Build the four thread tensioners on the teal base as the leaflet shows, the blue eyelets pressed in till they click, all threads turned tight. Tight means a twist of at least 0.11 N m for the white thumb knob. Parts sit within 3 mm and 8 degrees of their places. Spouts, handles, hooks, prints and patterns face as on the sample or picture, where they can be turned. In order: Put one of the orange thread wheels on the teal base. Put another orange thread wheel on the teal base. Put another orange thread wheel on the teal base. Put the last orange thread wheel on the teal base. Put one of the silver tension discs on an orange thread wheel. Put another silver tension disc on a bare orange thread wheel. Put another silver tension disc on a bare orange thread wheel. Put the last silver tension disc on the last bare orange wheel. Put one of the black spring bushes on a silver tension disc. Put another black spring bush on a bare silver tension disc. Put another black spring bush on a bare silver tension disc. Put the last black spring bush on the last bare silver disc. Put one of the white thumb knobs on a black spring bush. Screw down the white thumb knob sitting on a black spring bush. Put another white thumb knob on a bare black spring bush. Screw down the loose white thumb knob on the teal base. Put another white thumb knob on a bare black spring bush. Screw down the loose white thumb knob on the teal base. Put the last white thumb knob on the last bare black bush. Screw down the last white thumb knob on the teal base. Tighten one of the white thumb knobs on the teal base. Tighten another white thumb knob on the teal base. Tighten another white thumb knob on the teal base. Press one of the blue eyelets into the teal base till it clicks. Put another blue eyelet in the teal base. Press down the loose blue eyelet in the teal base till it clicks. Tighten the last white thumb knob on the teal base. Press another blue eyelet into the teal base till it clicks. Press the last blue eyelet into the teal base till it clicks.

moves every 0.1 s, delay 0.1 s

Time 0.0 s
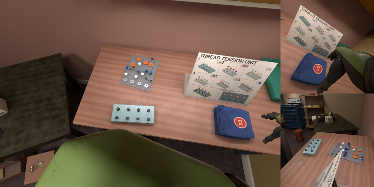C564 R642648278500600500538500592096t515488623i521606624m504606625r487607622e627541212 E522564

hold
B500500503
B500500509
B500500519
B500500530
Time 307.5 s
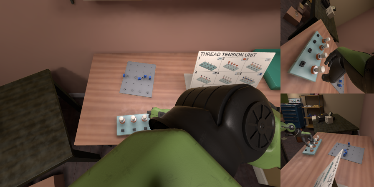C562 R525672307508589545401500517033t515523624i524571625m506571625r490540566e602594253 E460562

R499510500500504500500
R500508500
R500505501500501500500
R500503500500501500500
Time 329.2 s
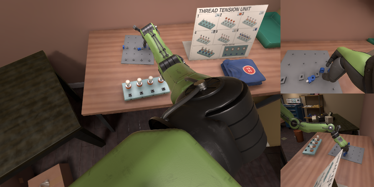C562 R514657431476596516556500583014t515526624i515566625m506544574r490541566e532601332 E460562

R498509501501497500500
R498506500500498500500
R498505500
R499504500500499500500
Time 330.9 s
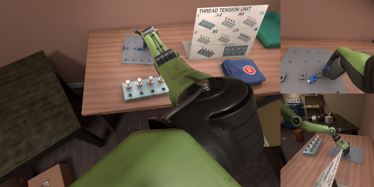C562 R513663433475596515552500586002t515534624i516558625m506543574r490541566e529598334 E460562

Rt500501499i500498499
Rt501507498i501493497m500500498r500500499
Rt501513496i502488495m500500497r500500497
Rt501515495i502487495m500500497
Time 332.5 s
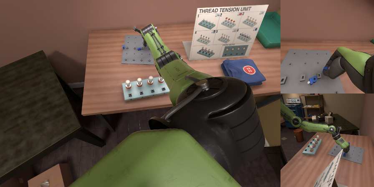C562 R513656433475596516555500584000t516536624i516556625m506545563r490542556e532600332 E460562

R498461479500506499500t501507498i501493498
R497471466500506499500t501510497i502490497
R496484456500504499500t501512496i502488495
R495494450t501513496i502487495
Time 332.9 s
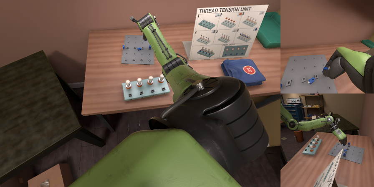C562 R512640422478596519562499578000t516537624i517555625m506545563r490543556e541607325 E460562

R494499448499499498500t502515495i502486494
R494501448499497498500t502516494i502486494r500501500
R494502448499496499500
R494502447499494499500
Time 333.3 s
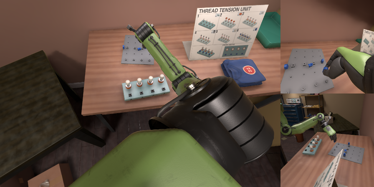C562 R510639400480596519561497579000t516537624i516555625m506545563r490543556e552615314 E460562

R494502447499492499500
R494502448499490499500
R494502448499488499500
R494503448500486499500
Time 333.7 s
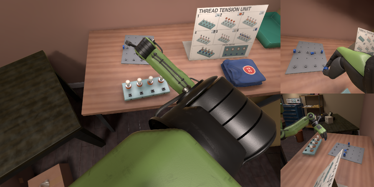C562 R508639377480597517550496586000t516537624i516555625m506545563r490543556e562619302 E460562

R494503447500484499500
R494502448499483498500
R494502450499482498500
R494504454500482499500
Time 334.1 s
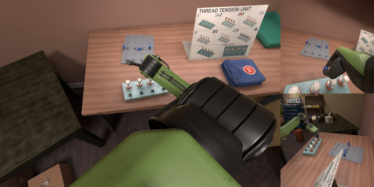C562 R507639357479597512532495595000t516537624i516555625m506545563r490543556e570620292 E460562

R495507458500482500500
R496514467500483500500t501512496i502487495
R497523479500485500500t501510497i502489496
R498526490500489500500t501509497i502491497
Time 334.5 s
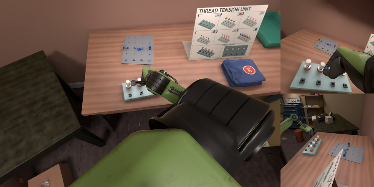C562 R505644339477597507503494600000t515537624i516555625m506545563r490543556e580617277 E460562

R499521496500494500500t501506498i501494498
R500512499
R500505499500499500500
Rr500499500
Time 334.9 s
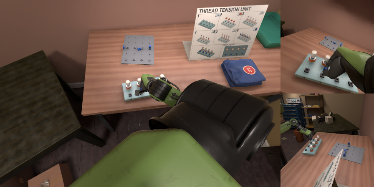C562 R505651337477597505495494600000t515536624i516555625m506545563r490543556e582617273 E460562

hold
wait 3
R499500500
hold
R499500500
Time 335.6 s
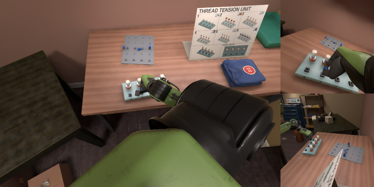C562 R504651337477597504494494600000t515536624i516555625m506545563r490543556e581617273 E460562

hold
hold
R500504500
R499508501500499500500
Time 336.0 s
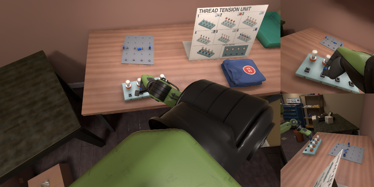C562 R504651337477597504494494600000t515536624i516555625m506545563r490543556e581617273 E460562

R499508500500498500500
R500507500
R500506500500499500500
R500505500500499500500
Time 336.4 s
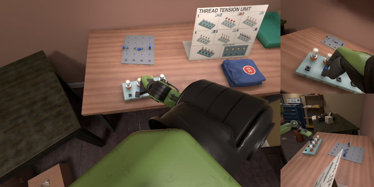C562 R504655337477597504492494600000t515536624i516555625m506545563r490543556e581618271 E460562

R500504500500499500500
R500504500
hold
hold
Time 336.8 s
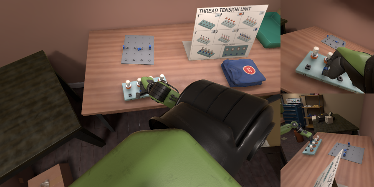C562 R504657337477597503491494599000t515536624i516555625m506545563r490543556e581618271 E460562

Rm500500501
hold
Rt501508497i501492497
R501500500500502503500t501510497i501491497
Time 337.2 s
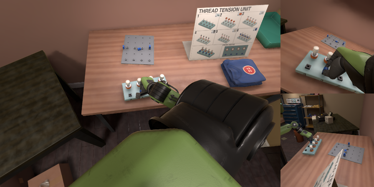C562 R504657337477597503491494599000t515536624i516555625m506545564r490543556e581618271 E460562

R502501500500503506500m500500499
R502503500500502505500t502510497i502490496r500501500
R501505500
R500507500500499500500t502511497i502489496
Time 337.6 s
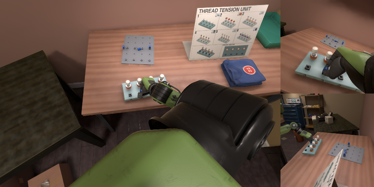C562 R505657337471596504494494600000t515537624i516555625m506545563r490543556e584615271 E460562

R500510500t502514495i502487495
R501512501t502516494i503484493
R501513501499499499500t502518493i503481492
R500512501t502520492i503478490
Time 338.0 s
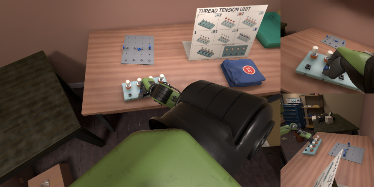C562 R504659337470595504493493600000t516538623i517557625m506545563r490543556e584616271 E460562

R500513502t502522491i503475488
hold
R501512502
R501508502
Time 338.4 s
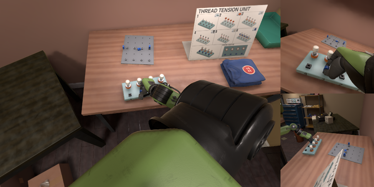C562 R504659337470595504492493599000t515538623i517557625m506545563r490543556e583616271 E460562

R501503502498502499500
R500500502499502499500
R501497501
R500496501500501499500
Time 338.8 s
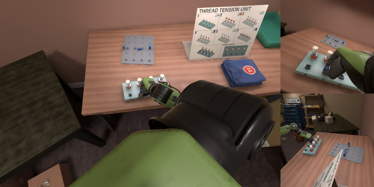C562 R505658337471596504494494600000t515538623i517555625m506545563r490543556e584615271 E460562

R500497501
R500497500500501500500
Ri504478490
R500497500
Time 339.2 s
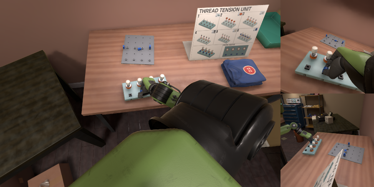C562 R505657337471596504495495600000t515538624i517555625m506545563r490543556e584615271 E460562

hold
Rt502518493i503483493
R500497500t501506498i501494498
Rt500499500i500501500
Rt500498500i500502500
Rt500498500i499503500
Rt500497500i499504500
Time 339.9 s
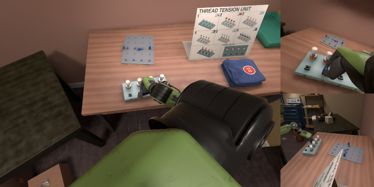C562 R505657337471596504495494600002t515534624i516557625m506545563r490543556e584615271 E460562

Rt501491500i499510500m500499505r500498504
Rt500493500m500499504r500497506
Rt500495500m500499508r500497507
Rr500499505
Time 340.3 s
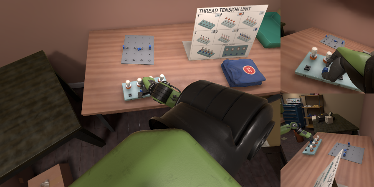C562 R505657337471596504495494600013t515527624i515566625m507544567r490541561e584615271 E460562

Rm500501504r500500504
Rm500500502
R499499500m500500502
R500494500500501500500
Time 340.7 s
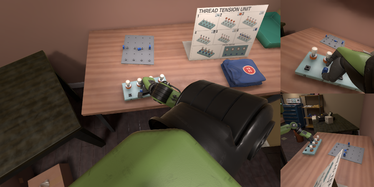C562 R505657337471596504495494600014t515526624i515568625m507543572r490540566e584615271 E460562

R501486501500503500500m500500502
R503477506500507499500
R506473513500512497500
R510479520499515496500
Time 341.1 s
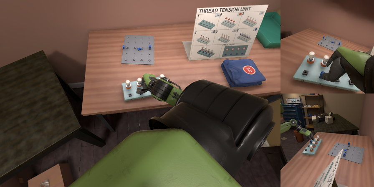C562 R506649339473596506503494600014t515526624i515568625m507543574r490540566e584615275 E460562

R512488525498516495500
R514493527498517494500
R514495528498517494500
R514496529498516494500
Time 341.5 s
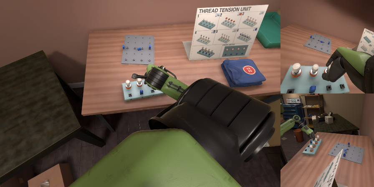C562 R512644350482598509527496596014t515526624i515568625m507543574r490540566e579616285 E460562

R515496529497516494500
R515496529497517494500
R515496529497517495500
R515496530496516495500
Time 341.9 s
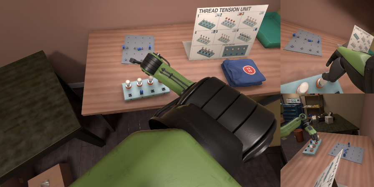C562 R519643364493599507552498585014t515526624i515568625m507543574r490540566e568618299 E460562

R516496531496516495500
R518496534495516495500
R520496536495515495500
R519497535495511495500
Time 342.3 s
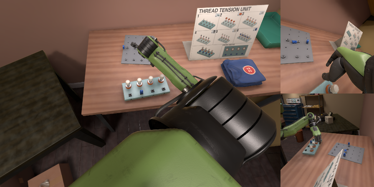C562 R527641378501600500571499570014t515526624i515568625m507543574r490540566e560615311 E460562

R517499531495506496500
R512502521497502497500
R507504510499499499500
R503503503
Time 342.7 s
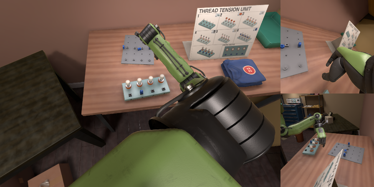C562 R532642387505600494575500566014t515526624i515568625m507543574r490540566e556611316 E460562

R501501501500499500500
hold
hold
R500500499 B500500502
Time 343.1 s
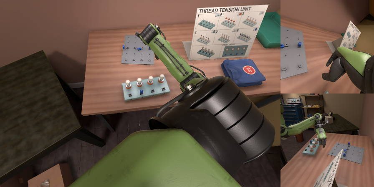C562 R532643388505600494574500567014t515526624i515568625m507543574r490540566e556611317 E460562

B500500511
B500500527
B500500544
R498500500 B500500557
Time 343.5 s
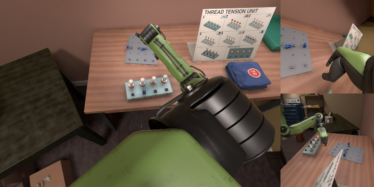C562 R532643388505600494574500567014t515526624i515568625m507543574r490540566e556611317 E460562

R498499500 B500500562
B500500559
B500500549
B500500535
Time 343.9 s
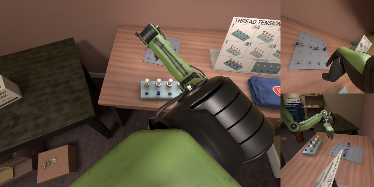C562 R532643388505600494574500567014t515526624i515568625m507543574r490540566e556611317 E460562

R501500500 B500500517
R502501500
hold
hold
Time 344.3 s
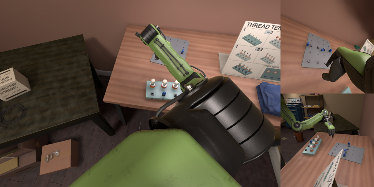C562 R532643388506600494574500567014t515526624i515568625m507543574r490540566e556611317 E460562

hold
hold
R503502504499498499500t500499500i500501500
R507504510498496498500
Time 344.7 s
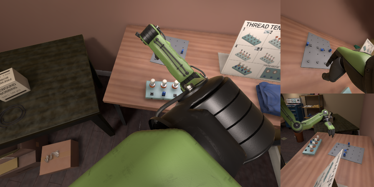C562 R532643388506600494574500568014t515526624i515568625m507543574r490540566e556611317 E460562

R511506518496493496500
R514508523495489495500
R515509524496486494500
R514509523496485494500
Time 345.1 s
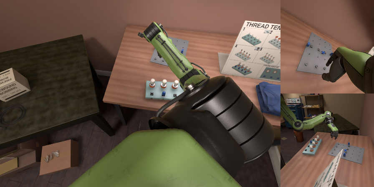C562 R539647397515598488562500579016t515525624i515569626m507543574r490540566e556609320 E460562

R513508522497485494500
R513508521497485494500
R513508520498485494500
R512508519498484494500
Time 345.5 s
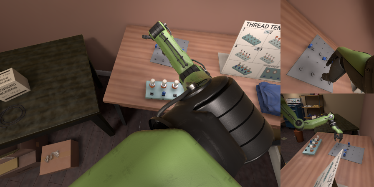C562 R545650406526596488542500591016t515525624i515569626m507543574r490540566e555606323 E460562

R512508519498484494500
R512508519499485494500
R512508519499485494500
R512508519499485494500
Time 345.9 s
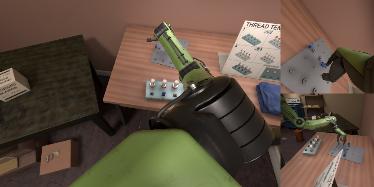C562 R551654415537593492520501598016t515525624i515569626m507543574r490540566e554604325 E460562

R511508517500487495500
R509509513500489496500
R505509508500492497500
R502508503501495499500
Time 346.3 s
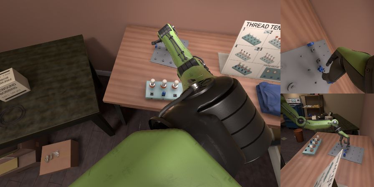C562 R555658421544590498503501600016t515525624i515569626m507543574r490540566e552603327 E460562

R501504501
hold
R500500500500500500500
hold
R499500500500499500500
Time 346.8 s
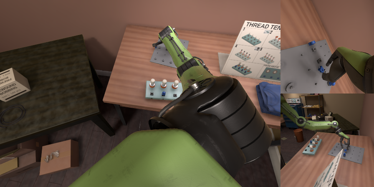C562 R556659422544590499501500600016t515525624i515569626m507543574r490540566e552603327 E460562

R498501500500495498500
R498502501500491496500
R499503501500491495500
R499503501500492496500
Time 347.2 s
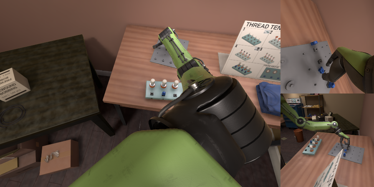C562 R555659422547588504493500600016t515525624i515569626m507543574r490540566e552604326 E460562

R501505501500495498500
R503507501500498499500
R505509501500499500500
R505509501
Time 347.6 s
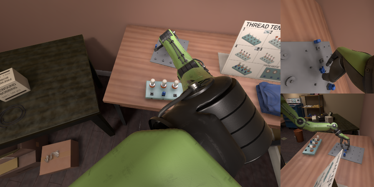C562 R556663423550587507486500599016t515525624i515569626m507543574r490540566e552604326 E460562

R505508501500499500500
R504507500
R503505500
R502503500
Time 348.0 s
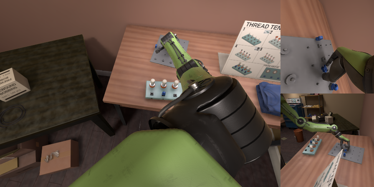C562 R558666423550587507485500599016t515525624i515569626m507543574r490540566e552604326 E460562

hold
hold
Rt500505500i500495500
hold
Ri500494500
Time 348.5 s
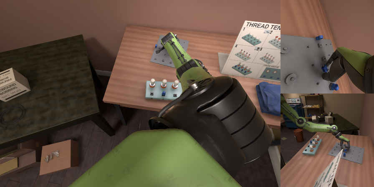C562 R558666423549587507485500599013t515527624i515567626m507543574r490540566e552604326 E460562

Rt500504500i501494500
Ri501494500
Rt500504500i501493499
Rt501500500i500496499
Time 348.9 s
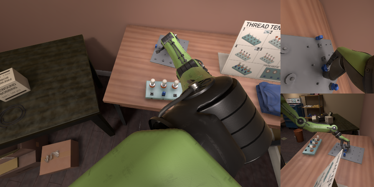C562 R558666423549587507485500599006t515531624i515562626m507543574r490540566e552604326 E460562

Rt501505499i501493498m500500499r500500499
Rt501509497i502490497m500500497r500500497
hold
Ri502490497m500500497r500500497
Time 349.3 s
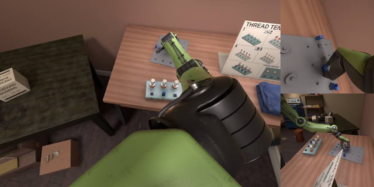C562 R559666423550587507485500599005t515532624i516561626m507543572r490540563e552604326 E460562

Rm500500497r500500497
Rm500500497
Rm500500497r500500497
hold
Rm500500497r500501497
hold
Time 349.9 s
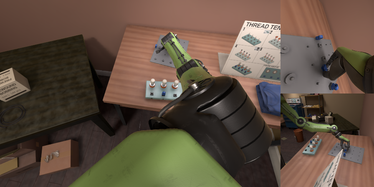C562 R559666423550587507485500599005t515532624i516561626m507544566r490541558e552604326 E460562

Rm500500497r500501498
hold
R500497500m500501498r500501499
R500491500500502500500
R493483497500503500500t500507498i501491497
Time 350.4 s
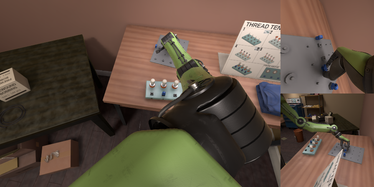C562 R559664423550586507487500599005t515532624i516560626m507545564r490542556e552604326 E460562

R481477491t500504499i500494498m500500501r500500501
R469481484500498500500m500500502r500500502
R461492478500492500500i500495499m499499503r500499503
R456501475500488500500t501506499i501494499
